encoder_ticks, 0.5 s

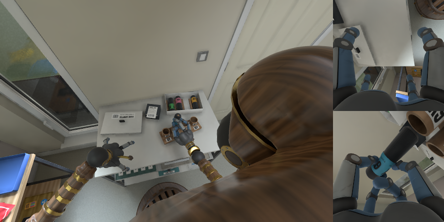R joints -5 -39 13 100 2 29 -78, 452 -372 197, 99 -12 1, 11 99 10, 5, tips 0 -51 180, 23 2 179, 0 -26 114, -23 2 179. L joints 64 41 -122 125 20 -84 73, 476 49 202, 30 -15 -94, -95 -7 -30, 195, tips 0 110 179, 110 0 179, 0 -110 179, -110 0 179. Torso joints 618. Base. Camera 91 -42 1051, 46 -33 -83, -58 -81 0
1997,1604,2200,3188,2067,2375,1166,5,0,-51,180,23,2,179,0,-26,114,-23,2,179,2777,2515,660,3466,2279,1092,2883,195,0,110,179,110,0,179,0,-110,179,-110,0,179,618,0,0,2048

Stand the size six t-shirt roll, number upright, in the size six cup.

1999,1609,2200,3179,2056,2363,1153,0,0,-45,179,23,0,178,0,-26,114,-22,0,179,2777,2515,660,3466,2279,1092,2883,195,0,110,179,110,0,179,0,-110,179,-110,0,179,618,0,0,2048
